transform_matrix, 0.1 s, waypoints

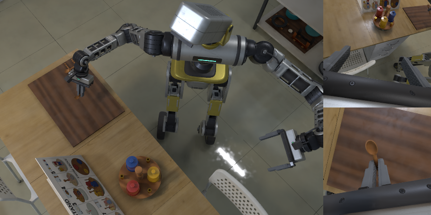R 161 -584 112, 41 -12 -90, -29 -96 0, 7. L 467 249 380, 16 -75 -65, -97 -24 4, 110. Base. Camera 864 -127 1511, -43 -3 -90, -10 99 2
right matrix: 0.867 -0.286 0.409 0.161 -0.260 -0.958 -0.119 -0.584 0.426 -0.003 -0.905 0.112; gripper: 0.007
left matrix: 0.184 -0.969 0.165 0.467 -0.620 -0.244 -0.746 0.249 0.763 0.035 -0.645 0.380; gripper: 0.110
base: 0.000 0.000 0.000

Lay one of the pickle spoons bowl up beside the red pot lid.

right matrix: 0.837 -0.192 0.513 0.193 -0.170 -0.981 -0.091 -0.565 0.521 -0.011 -0.854 0.116; gripper: 0.000
left matrix: 0.184 -0.969 0.165 0.467 -0.619 -0.244 -0.746 0.248 0.763 0.035 -0.645 0.380
